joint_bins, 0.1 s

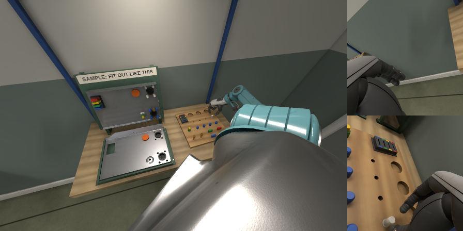R joints -20 53 41 57 90 -66 -72, 245 -683 60, 0 0 -100, 98 19 0, 13, tips 15 27 125, 15 67 125, 7 44 74. L joints 11 65 -5 144 49 -88 49, 362 302 255, 0 0 -100, -100 0 0, 96, tips 15 12 123, 21 -106 124, 4 -106 125. Torso joints 436. Base. Head -50 46. Camera 84 -62 634, 45 -53 -72, -76 -65 0

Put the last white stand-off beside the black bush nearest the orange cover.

130 127 126 125 128 129 125 18 128 129 128 128 127 128 128 128 128 128 128 128 128 128 128 128 255 128 128 128 128 128 128 128 128 128 128 128 128 128 128 128
